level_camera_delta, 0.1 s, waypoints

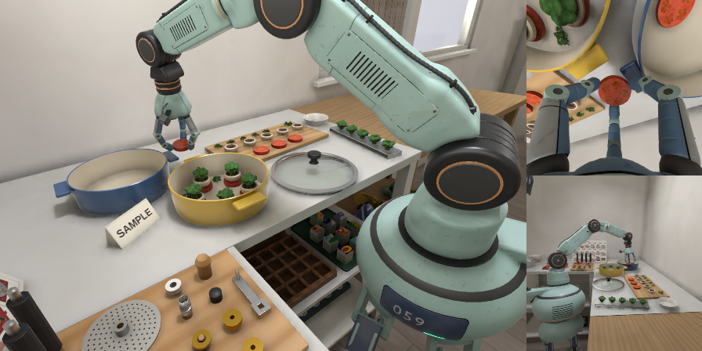R -242 293 741, -3 99 17, -88 -10 45, 46, tips 0 -31 146, 27 15 146, -27 16 146. Base. Camera 395, -2 48 88, 100 4 0

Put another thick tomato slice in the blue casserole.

R406500466509480498485t500505498i495497498m506496498 B500500500
